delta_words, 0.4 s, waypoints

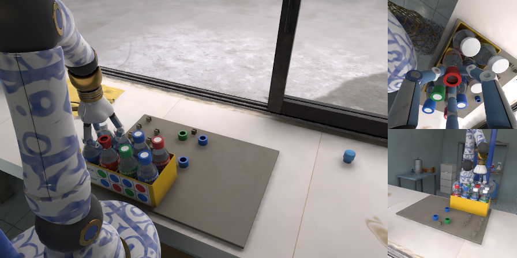R -272 561 647, 0 100 -1, 43 1 90, 31, tips 0 -23 146, 19 12 146, -22 12 146. Base. Camera 748, -2 63 78, 100 3 0

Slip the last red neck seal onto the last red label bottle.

R down 9 tipaway 1 close 14t500508497i490494496m509495496 B500500500
